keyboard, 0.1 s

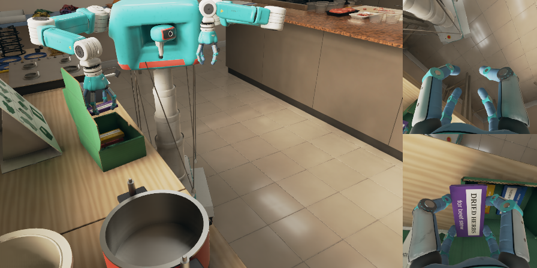R -387 481 1061, 1 100 0, -8 0 -100, 75, tips 0 -46 123, 41 0 123, 0 42 123, -44 0 123. L 14 409 1354, -2 100 -2, 79 3 61, 50, tips 0 32 123, 32 0 123, 0 -32 123, -32 0 123. Base. Camera 607, -2 50 87, 100 4 0

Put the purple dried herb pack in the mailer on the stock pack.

R> d7 f8 s15 e2 x15
